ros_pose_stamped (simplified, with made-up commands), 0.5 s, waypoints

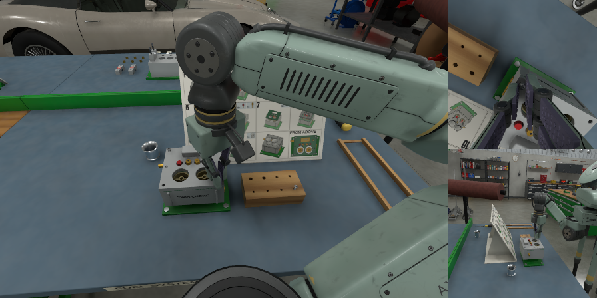R 478 84 991, 0 -1 -100, -73 68 0, 8. Base. Head 13 45. Camera 235 17 1316, 69 16 -70, 22 -98 0
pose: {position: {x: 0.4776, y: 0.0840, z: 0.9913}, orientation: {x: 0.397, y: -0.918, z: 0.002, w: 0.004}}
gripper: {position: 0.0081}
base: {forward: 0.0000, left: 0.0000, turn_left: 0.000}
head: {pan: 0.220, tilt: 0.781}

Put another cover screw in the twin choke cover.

pose: {position: {x: 0.4818, y: 0.0788, z: 0.9902}, orientation: {x: -0.139, y: -0.990, z: 0.002, w: -0.001}}
gripper: {position: 0.0077}
base: {forward: 0.0002, left: -0.0001, turn_left: 0.000}
